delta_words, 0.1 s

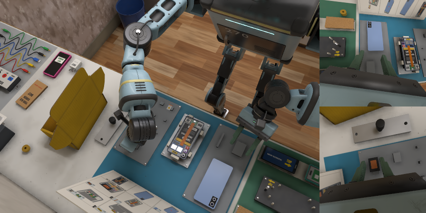R -219 940 394, -40 89 23, 49 0 87, 41. L 170 875 325, -44 77 -46, -73 0 69, 50. Base. Camera 1836, -10 87 49, 99 11 0

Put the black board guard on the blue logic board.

R down 7 cw 1 L right 0 B500500500
